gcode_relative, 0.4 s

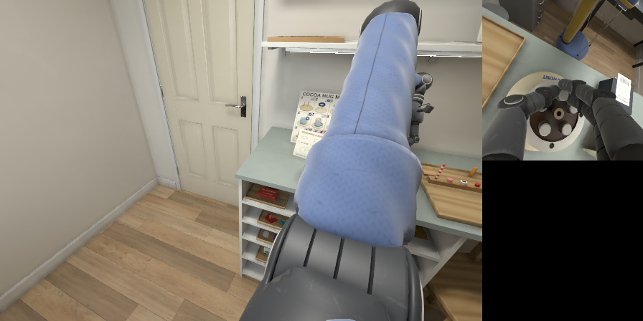R -71 -1021 173, 3 59 -81, 86 39 31, 3, tips 0 -16 176, 15 2 175, -15 17 178. Base. Head -60 32. Camera 96 -88 560, 43 -73 -53, -86 -51 0

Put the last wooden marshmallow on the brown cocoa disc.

G91 G1 X-1.5 Y-1.3 Z-8.5 A-0.1 B0.4 C0.0 S0.0
